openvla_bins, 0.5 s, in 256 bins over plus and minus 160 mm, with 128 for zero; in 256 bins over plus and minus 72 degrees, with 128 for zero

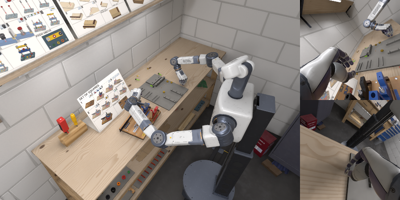R 293 -147 1907, 1 71 70, 62 54 -56, 0, tips 15 35 124, 16 56 125, 7 43 68, -10 40 60, -21 40 54. L -75 -30 1594, 11 19 98, -16 97 -17, 18, tips 15 -31 124, 21 -64 125, 4 -63 125, -12 -64 122, -27 -66 110. Base. Camera 1253, -1 -72 -70

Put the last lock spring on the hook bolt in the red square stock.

128 123 123 128 128 128 0 128 128 128 128 128 128 128 129 126 128 129 127 128 129 127 128 128 128 128 128 128 49 128 128 128 128 128 128 128 128 128 128 128 128 128 128 128 128 128 128
